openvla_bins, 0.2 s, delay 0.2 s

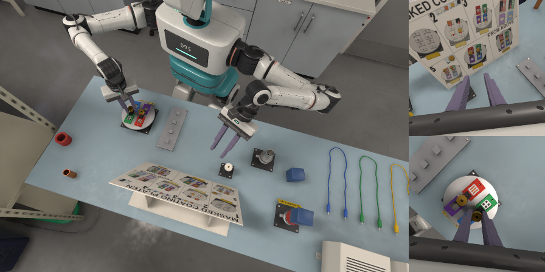R -336 -125 943, -4 41 91, -91 36 -20, 23. L 53 54 767, -42 71 56, -74 -63 24, 36. Base. Camera 910, 4 -40 -92

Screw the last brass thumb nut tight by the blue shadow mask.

128 128 128 124 162 204 29 128 128 128 128 128 128 72 128 128 128
